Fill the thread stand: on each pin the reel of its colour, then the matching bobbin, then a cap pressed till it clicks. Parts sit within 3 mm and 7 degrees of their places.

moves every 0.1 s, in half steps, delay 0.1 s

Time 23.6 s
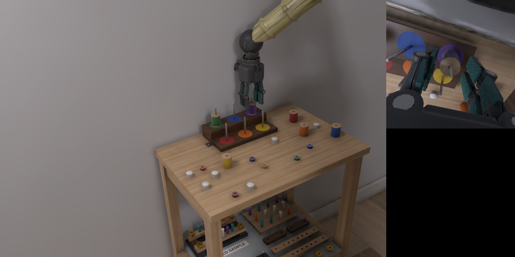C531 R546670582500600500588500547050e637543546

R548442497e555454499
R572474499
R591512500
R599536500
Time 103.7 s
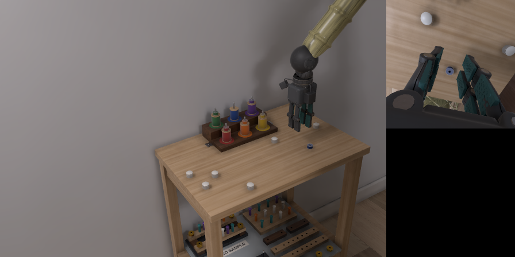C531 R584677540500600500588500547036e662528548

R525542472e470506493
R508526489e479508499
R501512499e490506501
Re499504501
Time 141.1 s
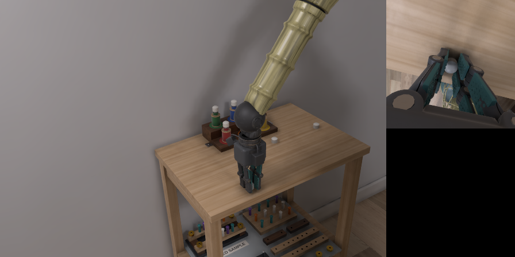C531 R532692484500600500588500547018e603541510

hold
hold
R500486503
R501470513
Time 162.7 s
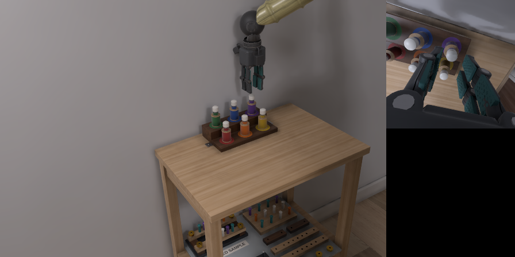C531 R547652580499600500588500547038e652542554

R541446422e545440472
R544464414500500500516e544446473
R542480418e538456476
R538490431499500499505e528466480
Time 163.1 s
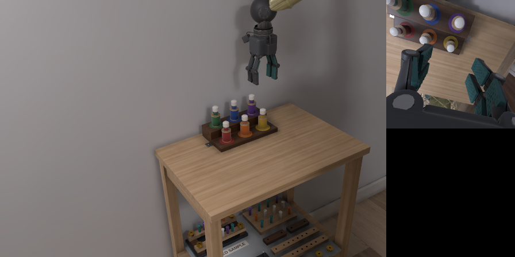C531 R556639563499600501588500547078e664527547

R527498451e516480487
R514500472
R504502487
hold
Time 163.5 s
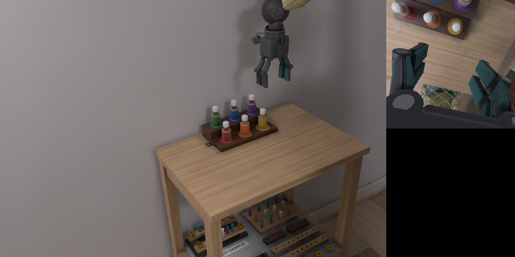C531 R561638554500600500588500547080e667523545

hold
R500500500
hold
hold
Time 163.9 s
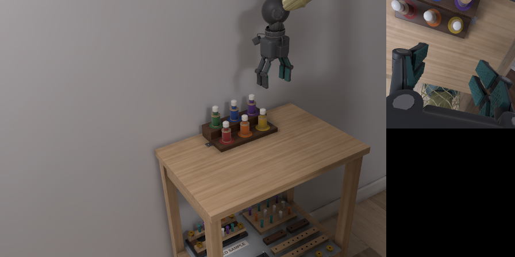C531 R561639553500600500588500547080e667523545

hold
hold
hold
hold
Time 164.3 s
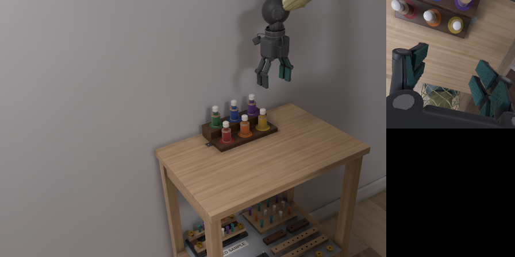C531 R561639553500600500588500547080e667523545

hold
hold
hold
hold
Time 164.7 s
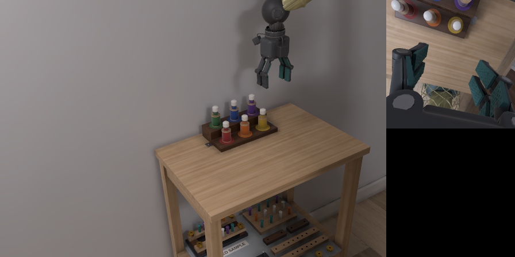C531 R561639553500600500588500547080e667523545

done
